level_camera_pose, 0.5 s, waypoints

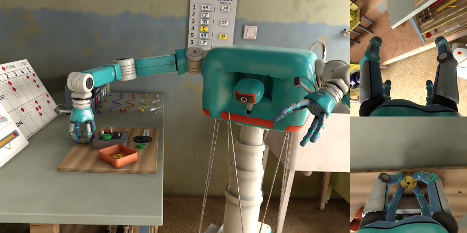R -321 403 1026, 0 100 1, 71 0 71, 26, tips 0 -20 123, 20 0 123, 0 20 123, -20 0 123. L 348 247 792, -70 68 -21, -36 -9 93, 126, tips 0 73 123, 73 0 123, 0 -73 123, -73 0 123. Base. Camera 431, 1 28 96, 100 -5 0
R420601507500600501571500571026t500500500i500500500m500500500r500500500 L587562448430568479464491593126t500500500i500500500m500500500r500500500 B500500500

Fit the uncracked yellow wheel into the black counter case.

R421592506500600501570500571012t500512495i483500492m500483492r517500492
